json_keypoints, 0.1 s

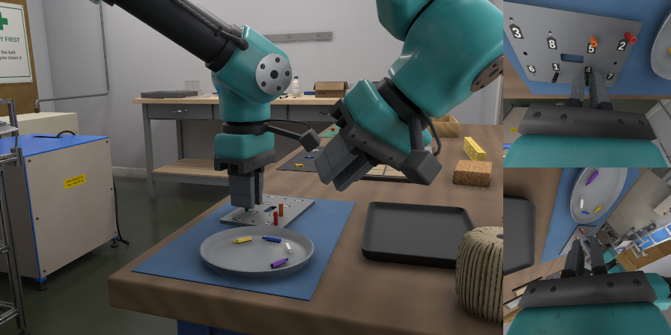R 704 -113 104, -12 67 -73, -79 38 48, 14. L 756 63 29, 0 0 -100, -99 -13 0, 13. Camera 249 -349 224, 77 60 -22, 62 -79 -2
{"right": {"points": [719.1, -193.8, 191.8, 717.8, -119.3, 96.2, 691.1, -106.5, 112.6]}, "left": {"points": [756.1, 62.8, 148.8, 739.6, 60.9, 28.9, 772.3, 65.2, 28.8]}}

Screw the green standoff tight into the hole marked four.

{"left": {"points": [756.2, 62.9, 148.8, 742.3, 53.9, 28.8, 769.6, 72.2, 28.8]}}
